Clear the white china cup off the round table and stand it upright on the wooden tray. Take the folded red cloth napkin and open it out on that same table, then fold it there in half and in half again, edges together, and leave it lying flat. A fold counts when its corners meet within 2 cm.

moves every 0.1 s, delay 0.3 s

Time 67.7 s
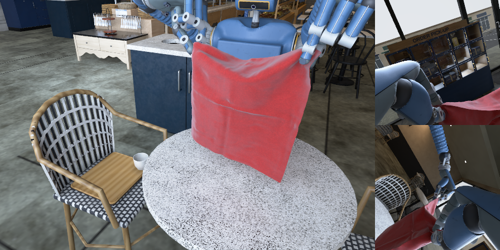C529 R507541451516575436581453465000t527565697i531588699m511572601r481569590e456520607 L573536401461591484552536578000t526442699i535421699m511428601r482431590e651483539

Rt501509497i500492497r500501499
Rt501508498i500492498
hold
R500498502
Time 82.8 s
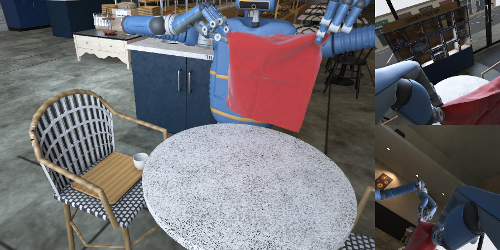C529 R541546525574550456543413475000t525563699i531587700m511572601r481569590e423554651 L618541484472596502554513583000t525442699i535421699m511428601r482431590e744536539

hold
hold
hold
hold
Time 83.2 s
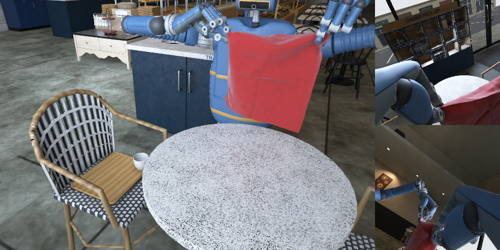C529 R541546525574550456543413475000t525563699i531587700m511572601r481569590e423554651 L618541484472596502554513583000t525442699i535421699m511428601r482431590e744536539

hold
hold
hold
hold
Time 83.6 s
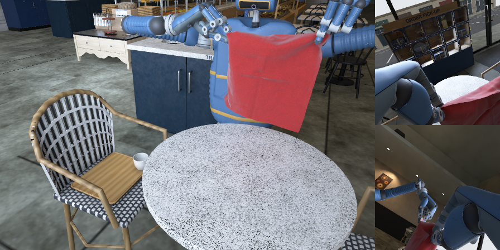C529 R541546525574550456543413475000t525563699i531587700m511572601r481569590e423554651 L618541484472596502554513583000t525442699i535421699m511428601r482431590e744536539

R500504503 L500504502
R500510504 L500510503501500499500
R501521503 L501521503
R501530500501501499500 L501529500501500498500
R500535487504503497500 L499535488501500498500
R498536473507506495500 L498536473502500498500
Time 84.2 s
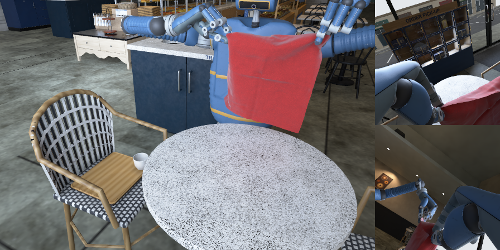C529 R541547526574550456544414475000t525563699i531587700m511572601r481569590e423555652 L618542484473596502554513583000t525441699i535421699m511428601r482431590e744537539

R495535461510508494500t502515496i501488496 L495534461
R493533455512509493500t502513496i501489496 L492533454502500498500
R490532453513511493500t502515495i502488496 L489531452
R488531453513512492500t503517494i503485495 L487531452500499498500
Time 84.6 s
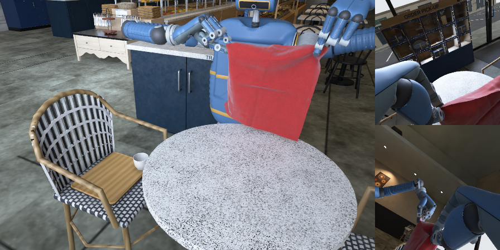C529 R542557523574550455541413471000t525563699i531587700m511572601r481569590e422561650 L618552481475597504554511584000t525441699i535421699m511428601r482431590e745540538

R486531454513513492500t503520494i503483494 L486531452500499499500e479496479
R485531455513512492500t503522493i503481493 L485532453500499499500e478498478
R484531457513513492500t503524492i503479492 L484533453
R483532458513513492500t503526490i504476490 L482535455499499499500
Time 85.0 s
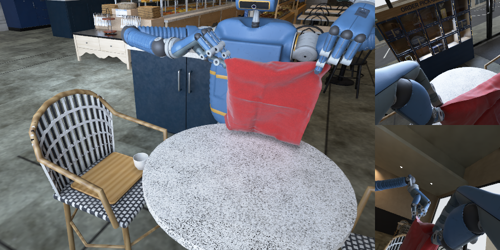C529 R539568507574550455530416455000t526564698i531587700m511572601r481569590e423566642 L615563466477597507555507583000t525441699i535421699m511428601r482431590e741539534

R481533460512513492500 L480536457499499499500
R480533462512513492500i504476491 L479536459499499499500
R479534463513513492500 L478537459499499499500
R480534465513513492500 L478537460499499499500e467501474
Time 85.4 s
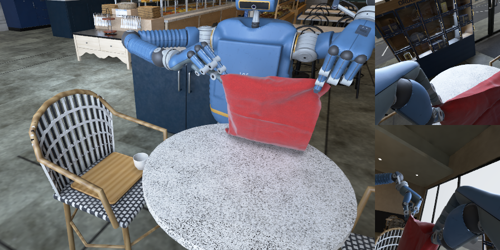C529 R534579493573551453516422440000t526564699i530587700m511572601r481569590e425572635 L610574450479597509555504583000t525441699i535421699m511428601r482431590e734538527

R479534465513513492500 L477538460499499499500e465504473
R479534465513513492500 L477538460e464506473
R479534465513512492500 L477538460499499499500e461507473
R479534465512512492500 L477538461e459507473
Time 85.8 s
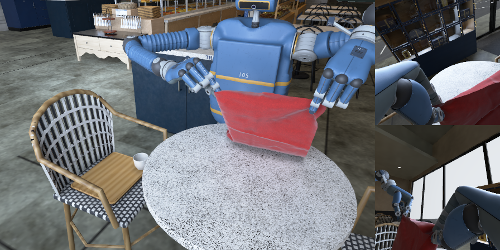C529 R528590480571551452501430428000t526564698i530587700m511572601r481569590e427579630 L604586437481598510555502583000t524441699i535421699m511428601r482431590e724536520

R479534465512512493500 L477538461499499499500e457510473
R478535465513513493500 L477538461499499499500e455513473
R478534466513513492500e515521477 L476539462499498499500e454516474
R478536467513513492500e515521478 L476539463499499499500
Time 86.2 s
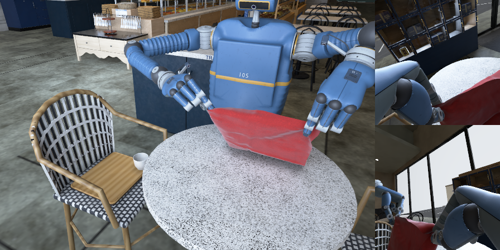C529 R522602469570552451486442420000t526564698i530587700m511572601r481569590e430585625 L597599424483598512555500583000t524441699i535421699m511428601r482431590e713538512

R479536467513513492500e517520475 L476540463499499499500
R478536467513513493500e517514475 L476539463499499499500
R479536467513513493500e518511474 L477539465
R479534469513513493500e519508472 L478537467499499499500
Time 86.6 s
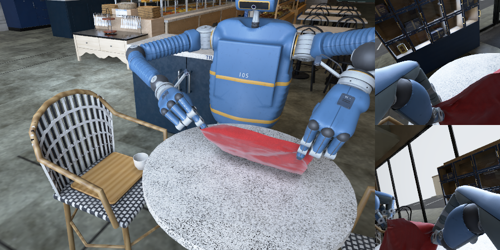C529 R515614458568553450472456415000t526564698i530587700m511572601r481569590e433589618 L590612412485598513555497584000t524441699i535421699m511428601r482431590e700541504

R482529472513513493500e518505475 L480531471499499499500
R484523476512513493500e518503474 L483526475499499499500
R486519479511512494500e517501476 L485521478499499499500
R487517481509510495500e516499478 L487518480499499499500
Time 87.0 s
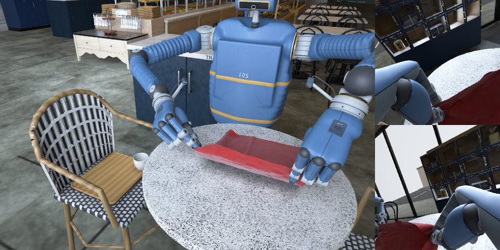C529 R509627447567555450458472414000t526564698i530587700m511572601r481569590e438592611 L583626400486598515555495584000t524441699i535421699m511428601r482431590e685549498

R489514484e515500480 L489515483499499499500
R491511487e513500483 L491512487499499498500
R493506492 L494507493
hold
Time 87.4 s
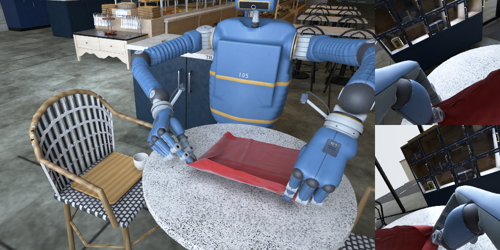C529 R504635439565556449446487417000t526564698i530587700m511572601r481569590e442592605 L578634392488598516555493584000t524441699i535421699m511428601r482431590e672555494

hold
L499497502
Rt503524492i504479492
R501499501500501500500t502517495i503485495m500500499r500501499
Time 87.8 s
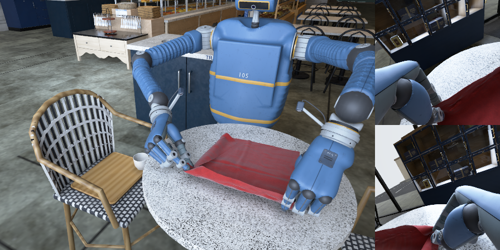C529 R501638435565556449444490418000t526564698i530587700m511572601r481569590e444592602 L576638388489598516554492584000t524441699i535421699m511428601r482431590e665559493

Rt501513496i502489496
hold
hold
Rr500499501
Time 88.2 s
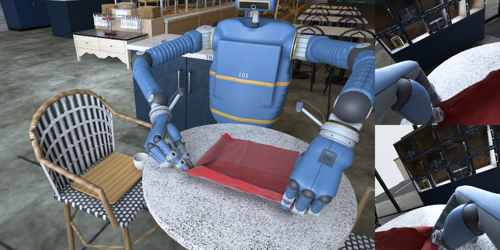C529 R501638435564557448443489418000t527564699i531587701m511572601r481569590e444592602 L575638388489598515554493584000t524441699i535421699m511428601r482431590e665558494

R500499502t501513496
hold
hold
Rm500500501
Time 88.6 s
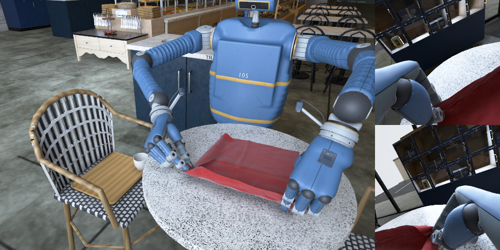C529 R501638435564557448443489419000t526564699i530588700m511572601r481569589e444593602 L575638388489598515554493584000t524441699i535421699m511428601r482431590e665558494

hold
hold
hold
hold
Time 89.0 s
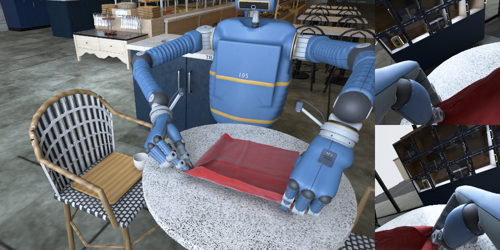C529 R501638435564557448443489419000t526564699i530588700m511572601r481569590e444593602 L575638388489598515554493584000t524441699i535421699m511428601r482431590e665558494

hold
hold
hold
hold
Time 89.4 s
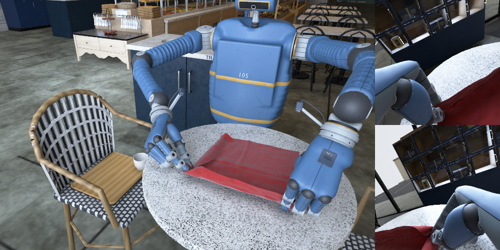C529 R501638435564557448443489419000t526564699i530588700m511572601r481569590e444593602 L575638388489598515554493584000t524441699i535421699m511428601r482431590e665558494

hold
Lt504477492i499517493m500500502r500501502
Lt503494497i497499499m500501508r500502507
Lt503512500i494478501m500499511r500504511
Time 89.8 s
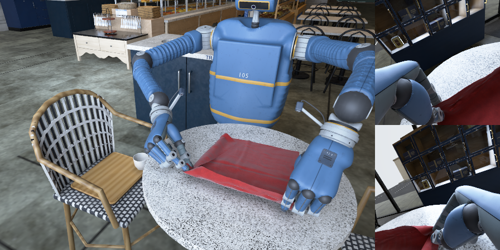C529 R501638435564557448443489419000t526564699i530588700m511572601r481569590e444593602 L575638388489598515554493584000t524441699i535421699m511428601r482431590e665558494

Lt504518501i496480500m500501514r500501509
Lt502519501i496475500m500501511r500501509
Lt500509500i498487500m500500503r500501506
Lt500502499i499494500m500501502
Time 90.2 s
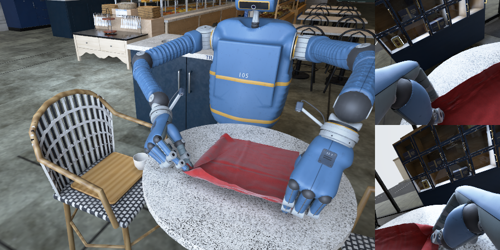C529 R501638435564557448443489419000t526564699i530588700m511572601r481569590e444593602 L575638388489598515554493584001t526446698i530409700m511428611r482434599e665558494

Lt500499500
hold
hold
hold
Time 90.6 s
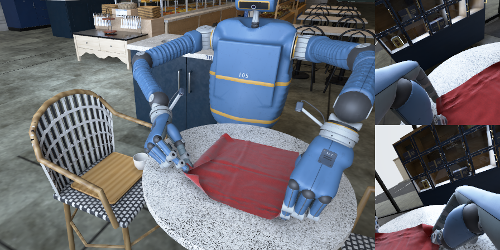C529 R501638435564557448443489419000t526564699i530588700m511572601r481569590e444593602 L575638388489598515554493584022t527458698i528392700m511430619r482435606e665558494

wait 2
L498498499498499501500
L495498496495499503500
L491498491490498505500
L487497486485497507500
L483497483482497508500
L482494483481497509500
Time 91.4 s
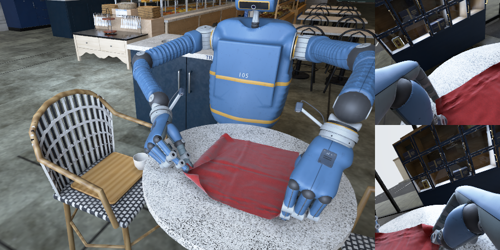C529 R501638435564557448443489419000t526564699i530588700m511572601r481569590e444593602 L575638387488598513553495584021t527458698i528392700m511430620r482435606e665558494

L482482490484499508500
L485466500487501507500e508492502
L489450514492504504500e512485504
L493445529497506501500e516481506
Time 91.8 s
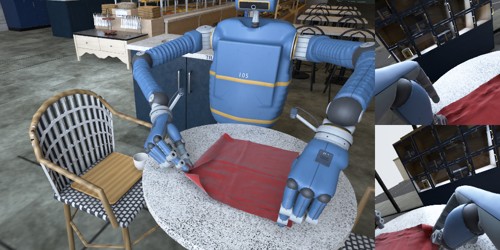C529 R501638435564557448443489419000t526564699i530588700m511572601r481569590e444593602 L570638381481598497550513585021t527458698i528392700m511430620r482435606e670557494

L494456546502508498500e517481507
L495471559505510496500e518483507
L495486568507511495500e519488507
L496494572507511494500e518491506
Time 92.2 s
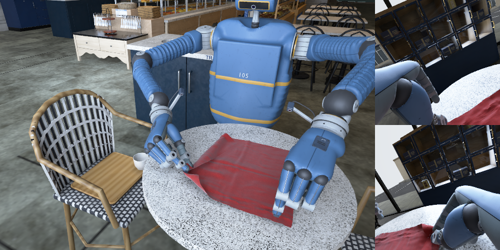C529 R501638435564557448443489418000t526564699i530588700m511572601r481569590e444593602 L566626382475596486551526582021t527458698i528392700m511430620r482435606e676551496

L497497574508511494500
L497498574508511493500
L497498574508511493500
L496499574508512493500e507496503
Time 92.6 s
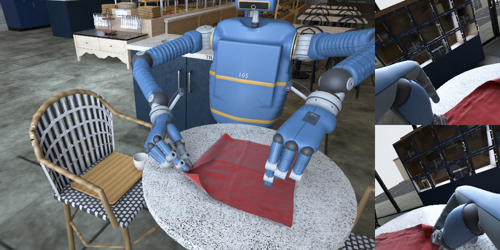C529 R501638435564557448443490418000t526564699i530588700m511572601r481569590e444593602 L564619401477597492560520577021t527458698i528392700m511430620r482435606e685543499

L496501573509512493500e505499502
L497504571509511493500e503501501
L497511564508510494500
L498519555506508496500
